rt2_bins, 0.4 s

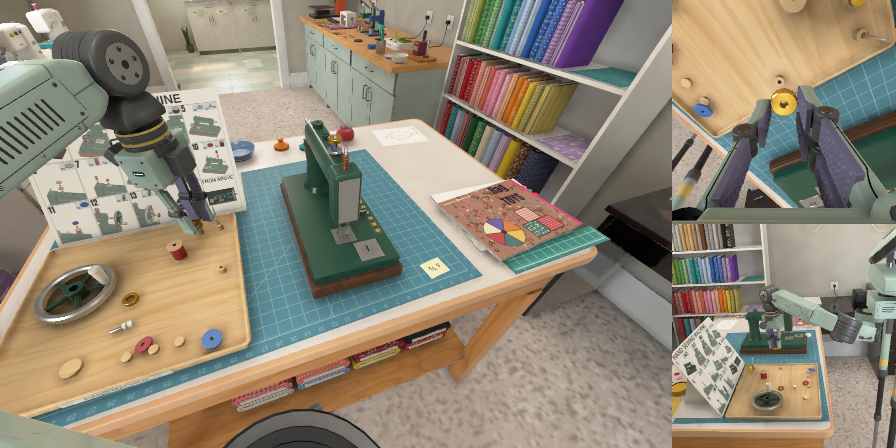R 663 109 150, -2 -8 -100, 88 -48 2, 24. Base. Head -17 43. Camera 235 -25 481, 70 -22 -68, -30 -96 0

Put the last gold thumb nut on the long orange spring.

0 120 65 169 121 123 117 213 128 128 128 128 128
